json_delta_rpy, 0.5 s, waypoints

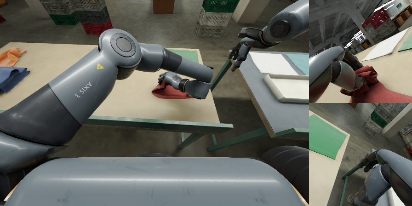R 529 -365 999, -1 0 -100, 94 -33 0, 70, tips 17 4 123, 27 90 125, 6 90 124, -16 90 121. L 546 -60 853, 38 42 -82, -55 -61 -57, 6, tips 17 -37 123, 25 -60 125, 6 -60 126, -13 -53 122. Base. Head 0 58. Camera 119 0 1301, 53 0 -85, 0 -100 0

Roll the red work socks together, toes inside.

{"right": {"position": {"x": -0.1, "y": 0.1, "z": 0.2}, "thumb": {"thumb_x": 0.1, "thumb_y": 0.0, "thumb_z": 0.0}, "index": {"index_x": -0.3, "index_y": 0.5, "index_z": -0.1}, "middle": {"middle_x": 0.0, "middle_y": 0.2, "middle_z": 0.0}, "ring": {"ring_x": 0.2, "ring_y": 0.2, "ring_z": 0.0}}, "left": {"position": {"x": -10.6, "y": -9.5, "z": -9.6}, "rotation": {"roll": 3.9, "pitch": -3.3, "yaw": 0.4}, "grip": 0.00, "thumb": {"thumb_x": 0.9, "thumb_y": -5.3, "thumb_z": -1.6}, "index": {"index_x": 0.0, "index_y": 6.2, "index_z": -1.8}, "middle": {"middle_x": 0.0, "middle_y": 5.6, "middle_z": -2.2}, "ring": {"ring_x": 0.0, "ring_y": 1.8, "ring_z": -0.1}}}
